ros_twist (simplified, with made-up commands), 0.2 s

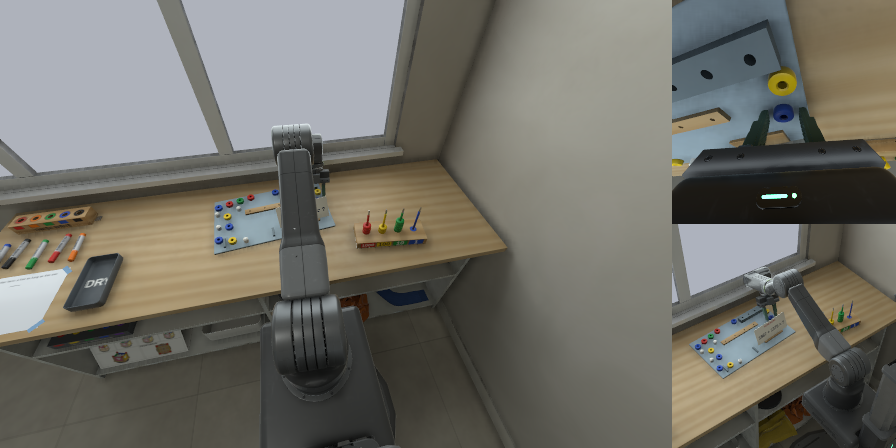R 693 -94 25, -42 5 -91, -11 -99 0, 42. Base. Head -11 49. Camera -90 -16 764, 64 -13 -76, -20 -98 0

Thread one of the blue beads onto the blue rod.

twist: {linear: {x: 0.000, y: 0.000, z: 0.000}, angular: {x: 0.00, y: 0.00, z: 0.00}}
gripper: {position: 0.002}
cmd_vel: {linear: {x: 0.000, y: 0.000}, angular: {z: 0.00}}
head: {pan: 0.00, tilt: 0.00}
